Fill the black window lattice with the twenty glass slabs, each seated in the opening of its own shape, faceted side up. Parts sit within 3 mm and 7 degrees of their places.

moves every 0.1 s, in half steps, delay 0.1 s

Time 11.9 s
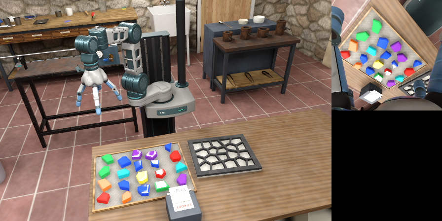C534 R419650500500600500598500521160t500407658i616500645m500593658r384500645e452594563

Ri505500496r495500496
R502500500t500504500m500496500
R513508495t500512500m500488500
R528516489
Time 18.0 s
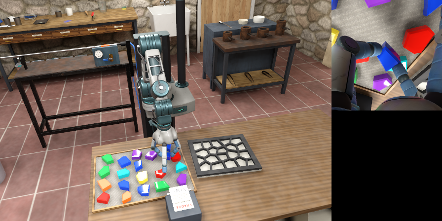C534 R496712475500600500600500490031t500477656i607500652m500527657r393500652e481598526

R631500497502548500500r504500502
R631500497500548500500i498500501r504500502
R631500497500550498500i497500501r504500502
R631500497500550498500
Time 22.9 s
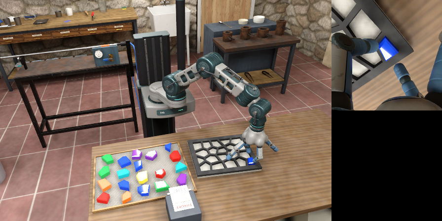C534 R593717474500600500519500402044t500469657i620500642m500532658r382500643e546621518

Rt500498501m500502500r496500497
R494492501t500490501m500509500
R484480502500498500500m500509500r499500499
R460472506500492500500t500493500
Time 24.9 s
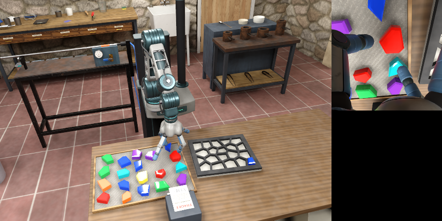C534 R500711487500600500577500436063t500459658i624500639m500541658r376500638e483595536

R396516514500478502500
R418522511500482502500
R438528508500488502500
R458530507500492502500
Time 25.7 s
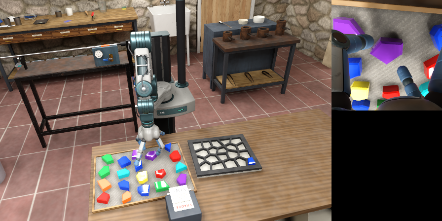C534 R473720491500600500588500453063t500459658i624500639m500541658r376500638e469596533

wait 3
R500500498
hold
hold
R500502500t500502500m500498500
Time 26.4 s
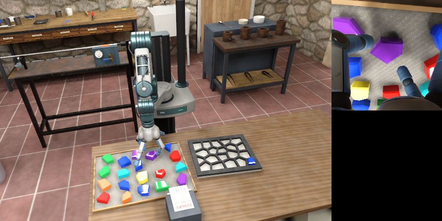C534 R473720490500600500588500453063t500459658i624500639m500541658r376500638e470596533

R500514500t500506500m500494500
R500526500
R500528500t500506500m500494500
R500522502t500506500m500494500
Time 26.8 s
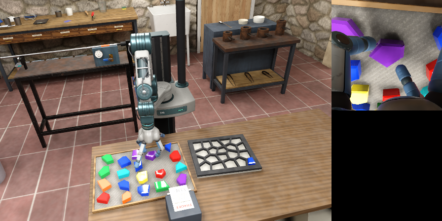C534 R473723490500600500588500453053t500464658i624500639m500536658r376500638e470597530

R500512502t500506500m500494500
R500504500t500506500m500494500
Rt500501499m500498499
Rt500509496i499500501m500487494r501500501
Rt500516492i496500504m500475488r505500504
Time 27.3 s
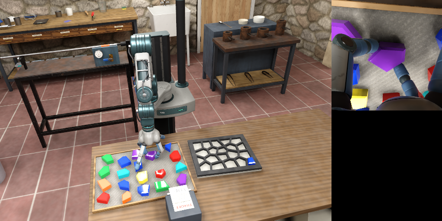C534 R473725491500600500588500453043t500469658i624500639m500531658r376500638e470598527

Rt500522490i493500506m500468483r507500506
Rt500520491i493500506r507500506
Ri493500506r507500505
Ri493500505r507500505
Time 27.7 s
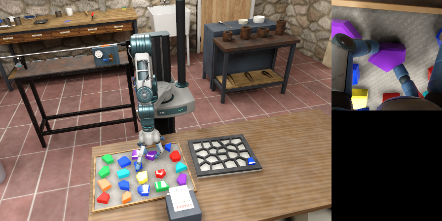C534 R473726490500600500588500453040t500471656i618500643m500530657r382500643e470598527

R500494500i494500505r507500505
R500482500i495500504r507500505
R508466498500498500500i494500504r507500505
R523452492500496500500i498500502r507500504
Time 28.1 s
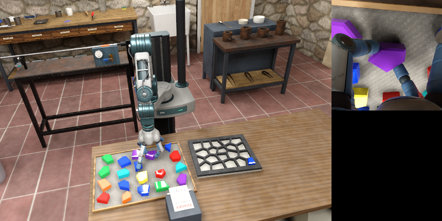C534 R473724490500600500588500453040t500471656i611500649m500530657r390500649e470598529

R551448483500490500500
R581456471500482500500
R604472463500476500500r504500502
R616486460500474500500
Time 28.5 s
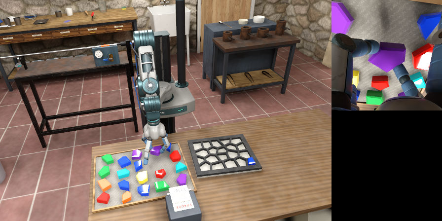C534 R482714487500600500591500459040t500471656i609500650m500530657r397500653e474596535

R618494460500472500500r504500502
R620498459500472498500
R619500457500474498500
R616502460500474500500r503500501
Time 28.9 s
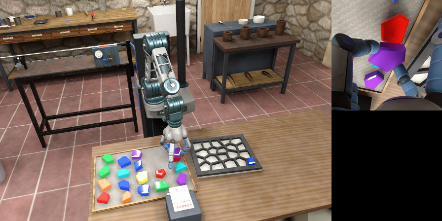C534 R507712478500600500598500478040t500471656i609500650m500530657r400500655e487598527

R608506462500474500500
R597510467498478499500
R577518472498484499500
R557526479500488498500
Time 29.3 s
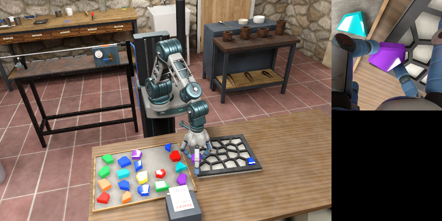C534 R530714471499600500600501496040t500471656i609500650m500530657r403500656e502603519

R534528487500492498500
R513526495
R502516500
R498508500
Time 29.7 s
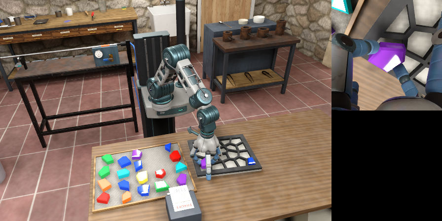C534 R538720468500600500600500502040t500471656i609500650m500530657r403500656e508608514

hold
hold
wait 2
R498500500
R498502500
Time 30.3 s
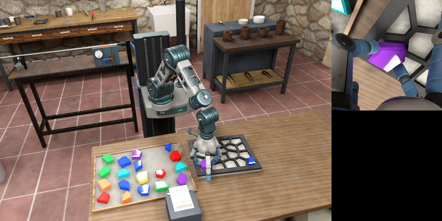C534 R538721468500600500600500502040t500471656i609500650m500530657r403500656e508608513

R498506500
R500508500
R500508500
R500508500
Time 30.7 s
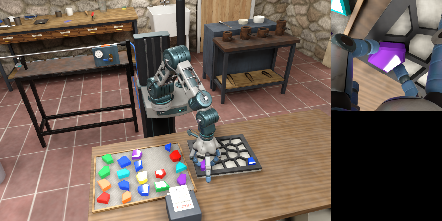C534 R538722468500600500600500502040t500471656i609500650m500530657r403500656e509609513

R500508502
R500508500
hold
hold
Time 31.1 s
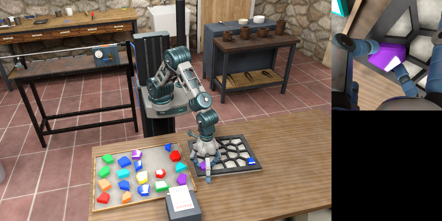C534 R538724468500600500600500502040t500471656i609500650m500530657r403500656e509609512

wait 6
R500500500t500513495m500477490
R500498500t500504499m500493498
R500490500t500499500m500501500
R500480500t500497500m500503500
R500470500t500497499m500503499
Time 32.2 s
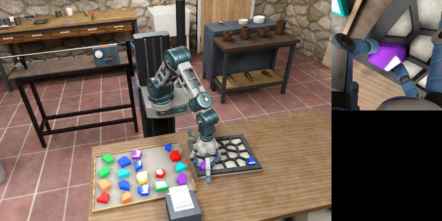C534 R538724468500600500600500502042t500470657i609500650m500531657r403500656e509609512

R500466500
R500478500t500498500i507500495m500503500r488500494
Rt500498501r482500490
R500500500t500498501r480500488
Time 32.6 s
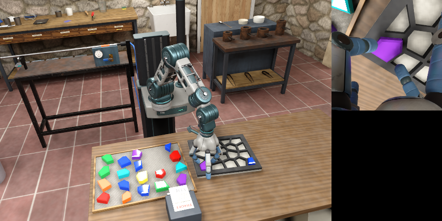C534 R538717468500600500600500502048t500467656i610500650m500534657r402500655e507607515

Rt500498501i506500495r486500490
Ri506500495r489500491
R496492499t500502500i508500493m500498500r492500493
R489478499500504500500t500507498i504500496m500489497r498500499
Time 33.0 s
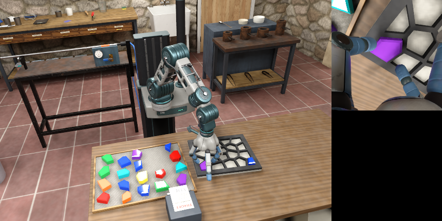C534 R538717468500600500600500502052t500464657i618500644m500535657r381500643e507607515

R468470496500516500500t500503499i504500496m500496499r498500498
R438472491500530502500t500508497i499500501m500488496r503500503
R410480486500544502500t500497501i502500498m500504502r498500498
R388490481500554500500
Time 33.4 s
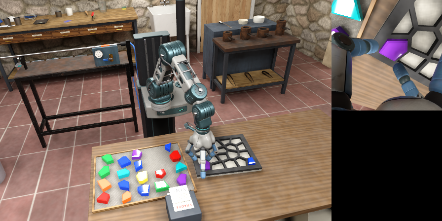C534 R531712467500600500600500491040t500470656i623500639m500528655r378500640e503604517

R376498482500560500500t500495502
R373500481500560500500
R382502481500556500500
R395508484500552500500
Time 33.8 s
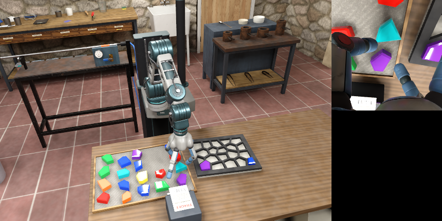C534 R507711463500600500587500451047t500467657i624500638m500532657r376500639e490602518

R414520487500542500500
R440532493500528500500
R464536495500516502500
R483532498500508502500
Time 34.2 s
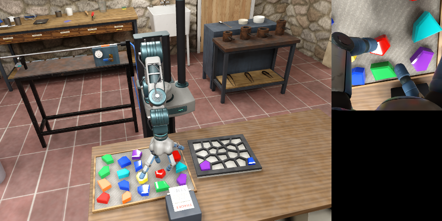C534 R488715460500600500568500427047t500467657i624500638m500533658r376500638e481603515

R495520497
R500508500
hold
hold
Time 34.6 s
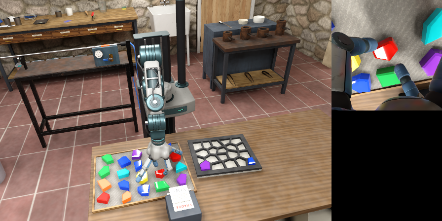C534 R486720460500600500566500425047t500467657i624500638m500533658r376500638e481605512

hold
R500514500500502500500t500505500m500495500
R500528502
R500532502m500495500
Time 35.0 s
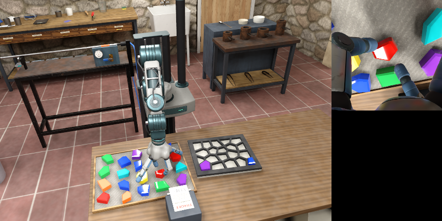C534 R486720460500600500565500424046t500467657i624500638m500532658r376500638e481605511

R500524500t500505500m500495500
Rm500495500
R500504500t500505500m500495500
Rt500499500m500495500
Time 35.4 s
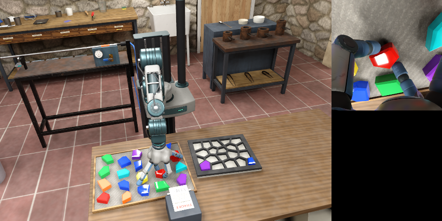C534 R486726460500600500565500424033t500474657i624500638m500526658r376500638e481607508

Rt500506498i498500502m500490496r501500501
Rt500512494i496500504m500481490r504500503
R498500500t500520490i493500506m500473484r507500506
Ri493500505r507500506
Rt500519491i493500505m500472484r507500505
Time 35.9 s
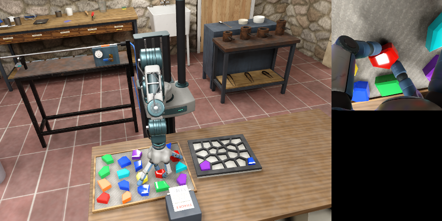C534 R486726460500600500565500424028t500476657i621500641m500523657r380500641e481607508

Ri493500505r507500505
Rt500519491i493500505m500471483r507500505
Ri493500505r507500505
Ri493500505m500470482r507500505
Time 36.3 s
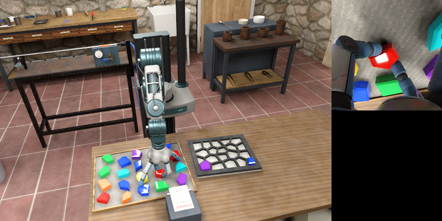C534 R486726460500600500565500424028t500476656i612500647m500523657r387500647e481607508

Ri493500504r507500505
Ri493500504r507500504
Ri494500503r505500503
R500494500i493500503r503500502
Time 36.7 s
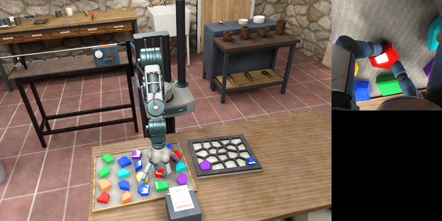C534 R486725460499600500565500424028t500476656i604500652m500523657r391500650e481607509

R500482500r505500503
R507466504500506498500
R519454512500520498500i498500501r501500501
R536454520500536500500r501500501
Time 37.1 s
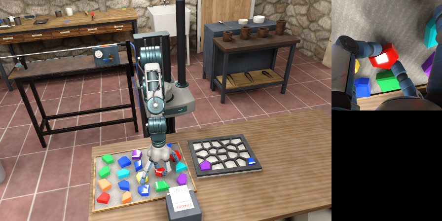C534 R486723460499600500565500424028t500476656i598500655m500523657r395500653e481606511

R550462526502550500500
R558472533502558500500r497500498
R563482536500562500500r495500497
R565490535500564500500
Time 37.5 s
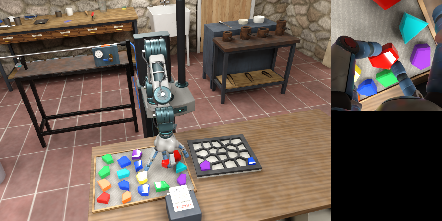C534 R496714465500600500535500406028t500476656i597500656m500523657r396500653e487601519

R565494535502564500500
R563496536502564500500
R563500536500564500500
R565500535500564500500
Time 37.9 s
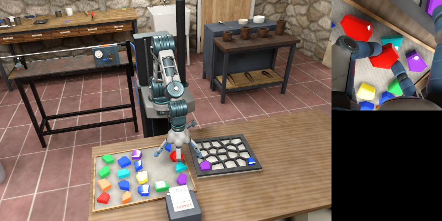C534 R509712473500600500489500401028t500476656i597500656m500523657r392500651e495599525

R565500535500562500500
R565498535500562500500
R565498537500564500500
R565500535500564498500
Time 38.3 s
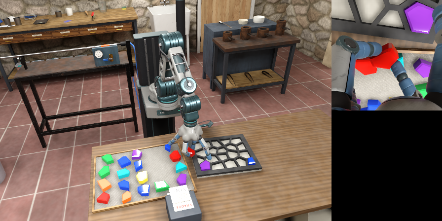C534 R523712480500600500446500416028t500476656i597500656m500523657r391500651e504598530

R563502536500564498500
R563502536502564500500
R565504535502562500500
R562508532500560500500
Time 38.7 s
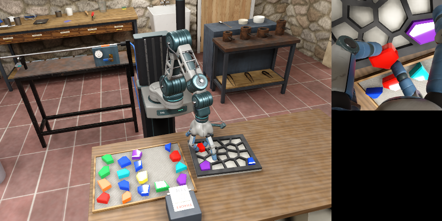C534 R536713488500600500413500450028t500476656i597500656m500523657r391500651e513597534

R553510530500554500500
R544516526500544500500
R534522520500534500500
R521526511500522500500
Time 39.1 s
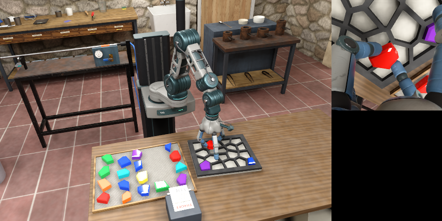C534 R547715494500600500401500484028t500476656i597500656m500523657r391500651e521598537

R509524504500510498500
R502518501
hold
hold
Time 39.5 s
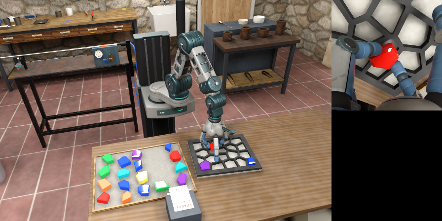C534 R551720496500600500400500498028t500476656i597500656m500523657r391500651e525600535

hold
hold
R500500498500502500500
R499502494500504500500
R499504494500506500500
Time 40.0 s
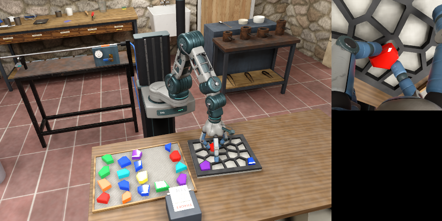C534 R551720496501600500400501498028t500476656i597500656m500523657r391500651e525600535

R499508496
R500508500
R498508500
R498508500
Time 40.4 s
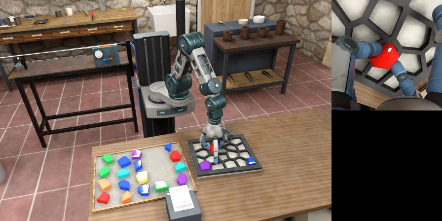C534 R551722495501600500400501500028t500476656i597500656m500523657r391500651e526601533

R500510500
R500508500
hold
hold
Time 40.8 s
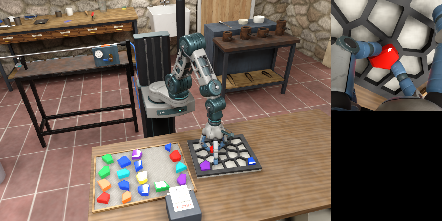C534 R551724495500600500400500500028t500476656i597500656m500523657r391500651e527601532

Rt500510496m500484492
Rt500501500m500501500
Rt500498500m500502500
Rt500496500m500504500
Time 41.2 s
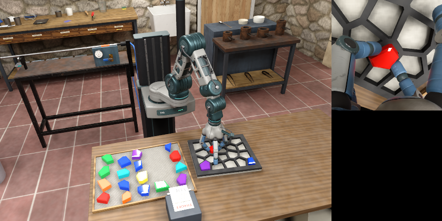C534 R551724495500600500400500500030t500475657i597500656m500524657r391500651e527601532

hold
Ri502500499m500505500r499500499
Rt500500499
Rm500504500
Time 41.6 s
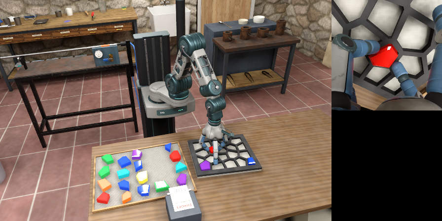C534 R551724495500600500400500500037t500471657i597500655m500527657r391500650e527601532

R500494500t500499500i511500494r494500495
R500486500i518500490m500501500r490500492
R500476500t500498501r490500492
R500468500i514500490r491500492
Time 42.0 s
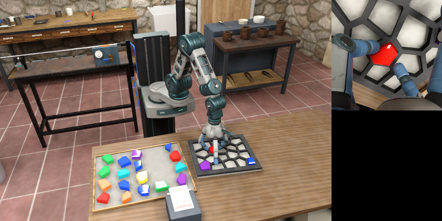C534 R551722495501600500400501500040t500471657i610500649m500530657r384500645e526601533

R500472500t500499501i509500492r494500494
R500486500500500502500
R500496500i505500496r497500498
Ri503500497
